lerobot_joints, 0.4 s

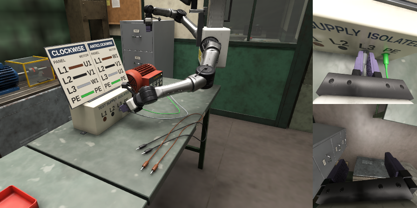R joints 134 42 -118 83 -60 97 -145, 540 -304 1252, 0 0 -100, 0 100 0, 94. L joints 22 74 -21 56 -52 51 -70, 517 717 938, 78 -29 -55, -34 -94 0, 13. Torso joints 318. Camera 239 1608 1374, 11 -90 -41, -99 -12 0
{"right_j1.pos": 133.9, "right_j2.pos": 42.3, "right_j3.pos": -118.5, "right_j4.pos": 83.5, "right_j5.pos": -59.6, "right_j6.pos": 97.2, "right_j7.pos": -145.0, "right_grip.pos": 100, "left_j1.pos": 21.9, "left_j2.pos": 73.6, "left_j3.pos": -20.5, "left_j4.pos": 55.7, "left_j5.pos": -51.6, "left_j6.pos": 51.4, "left_j7.pos": -69.9, "left_grip.pos": 13, "t1.pos": 317.6}

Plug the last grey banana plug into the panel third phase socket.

{"right_j1.pos": 133.9, "right_j2.pos": 42.1, "right_j3.pos": -118.5, "right_j4.pos": 82.9, "right_j5.pos": -59.7, "right_j6.pos": 97.2, "right_j7.pos": -145.3, "right_grip.pos": 100, "left_j1.pos": 26.4, "left_j2.pos": 71.3, "left_j3.pos": -22.1, "left_j4.pos": 54.6, "left_j5.pos": -54.5, "left_j6.pos": 51.4, "left_j7.pos": -68.8, "left_grip.pos": 0, "t1.pos": 317.7}
